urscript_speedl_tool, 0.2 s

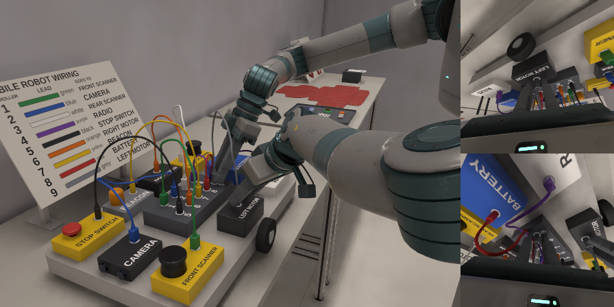R -32 422 858, -41 90 -13, 31 0 -95, 25. L 23 414 730, -42 77 48, -76 0 -65, 25. Base. Camera 542, 0 39 92, 100 0 0

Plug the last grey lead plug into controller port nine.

speedl(in_tool([-0.002, -0.002, -0.029, 0.00, 0.00, 0.00]), a=5) # right
rq_move(206) # right
speedl(in_tool([-0.002, -0.003, -0.027, 0.00, 0.00, 0.00]), a=5) # left
rq_move(206) # left
set_base([0.000, 0.000, 0.00])
